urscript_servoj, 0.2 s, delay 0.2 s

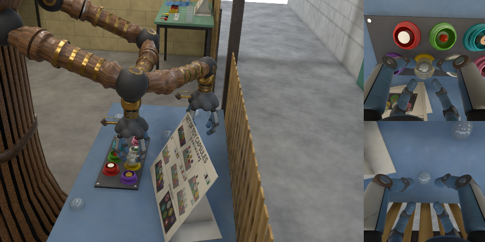R joints 15 71 -89 71 72 -85 12, 758 10 129, -1 0 -100, 71 70 -1, 70, tips 0 -45 179, 45 0 178, 0 45 179, -45 0 178. L joints 10 68 -105 103 65 -82 53, 475 -137 69, 0 0 -100, -71 71 0, 56, tips 0 38 179, 38 0 179, 0 -38 179, -37 0 179. Torso joints 479. Base. Camera 668 -1421 950, 0 87 -49, 100 2 5
servoj([0.2622, 1.2407, -1.5543, 1.2415, 1.2542, -1.4860, 0.2093]) # right
rq_move(163) # right
set_thumb([0.000, -0.045, 0.179]) # right
set_index([0.045, 0.000, 0.178]) # right
set_middle([0.000, 0.045, 0.179]) # right
set_ring([-0.045, 0.000, 0.178]) # right
servoj([0.1712, 1.1822, -1.8247, 1.7997, 1.1264, -1.4276, 0.9237]) # left
rq_move(182) # left
set_thumb([0.000, 0.038, 0.179]) # left
set_index([0.038, 0.000, 0.179]) # left
set_middle([0.000, -0.038, 0.179]) # left
set_ring([-0.037, 0.000, 0.179]) # left
set_torso([0.479])
set_base([0.000, 0.000, 0.0000])

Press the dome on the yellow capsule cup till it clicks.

servoj([0.2481, 1.1907, -1.5781, 1.1867, 1.2160, -1.4252, 0.1856]) # right
set_middle([0.000, 0.045, 0.178]) # right
servoj([0.1706, 1.1875, -1.8181, 1.8070, 1.1338, -1.4362, 0.9270]) # left
rq_move(209) # left
set_thumb([0.000, 0.027, 0.179]) # left
set_index([0.027, 0.000, 0.179]) # left
set_middle([0.000, -0.028, 0.180]) # left
set_ring([-0.027, 0.000, 0.179]) # left
set_base([0.000, 0.000, 0.0002])
